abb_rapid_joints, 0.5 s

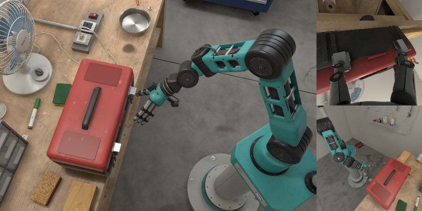R joints 67 27 120 -38 -2 -112, 385 -387 158, 74 -18 -64, 44 86 27, 106, tips 0 -64 122, 19 62 123, 0 62 123, -19 62 123. Camera 592 23 1152, -24 -34 -91, -85 52 3
MoveAbsJ [67.4,27.1,120.1,-38.2,-1.7,-112.0], vmax, fine, tool0;
g_MoveTo 105.9;
Set_thumb [0.0,-63.8,121.9];
Set_index [19.3,62.4,123.3];
Set_middle [0.0,62.4,123.3];
Set_ring [-19.3,62.4,123.3];

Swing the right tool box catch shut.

MoveAbsJ [73.6,15.0,129.5,-39.7,7.5,-112.7], vmax, fine, tool0;
Set_thumb [0.0,-64.8,121.9];
Set_middle [0.0,62.3,123.3];
Set_ring [-19.3,62.3,123.3];
